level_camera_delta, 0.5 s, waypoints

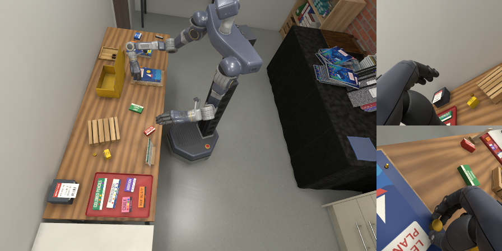R -217 1269 1195, 1 100 0, 36 -1 -93, 14, tips 15 33 124, 23 62 125, 6 62 124, -10 40 63, -21 39 57. L 21 993 625, -57 82 -6, 82 57 8, 96, tips 15 12 123, 21 -106 124, 4 -106 125, -13 -107 122, -28 -104 102. Base. Camera 1322, 12 85 52, 99 -14 0

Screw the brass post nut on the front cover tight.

R501502497500584500486t501513496i499494498m501494498r500500495l500500497 L500500500 B500500500
